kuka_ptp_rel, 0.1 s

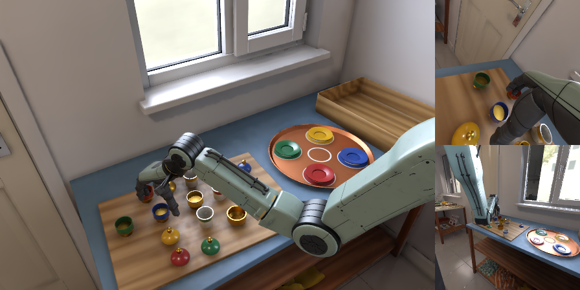R joints -30 23 92 -5 -77 7, 635 322 845, 0 0 -100, 93 38 0, 109, tips 19 -8 148, 31 120 150, 8 120 150, -13 48 80. Torso joints 616. Base. Camera -27 502 1543, 69 -41 -60, -54 -84 -4

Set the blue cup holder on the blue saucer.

PTP_REL {A1 -0.01, A2 -0.14, A3 -0.40, A4 -0.01, A5 0.54, A6 0.05}
GRIP(100.9)
SET_thumb({thumb_x 0.0, thumb_y 3.9, thumb_z 0.0})
SET_index({index_x 0.0, index_y -3.0, index_z 0.0})
SET_middle({middle_x 0.0, middle_y -3.6, middle_z 0.0})
